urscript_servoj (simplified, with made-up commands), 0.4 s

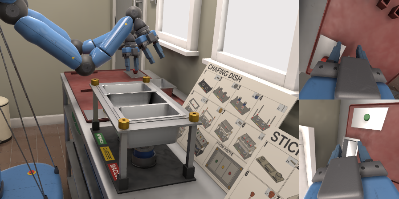R joints -3 44 97 -21 -114 63, 680 -261 205, 43 -31 -85, -88 -34 -32, 52. L joints -6 46 69 15 -111 -59, 676 103 70, 4 -24 -97, -94 -33 4, 49. Torso joints 561. Base. Camera 149 -1597 490, 33 89 -32, 94 -34 4
right: servoj([-0.0509, 0.7672, 1.6990, -0.3746, -1.9863, 1.0947])
right: rq_move(113)
left: servoj([-0.0987, 0.8077, 1.2130, 0.2569, -1.9399, -1.0321])
left: rq_move(121)
set_torso([0.561])
set_base([0.000, 0.000, 0.0000])

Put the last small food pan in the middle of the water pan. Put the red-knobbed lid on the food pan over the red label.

right: servoj([-0.1065, 0.9003, 1.2809, -0.3812, -1.9828, 1.3541])
left: servoj([0.0369, 0.9639, 0.9326, 0.2981, -1.8793, -1.4182])
set_base([0.000, 0.000, 0.0003])
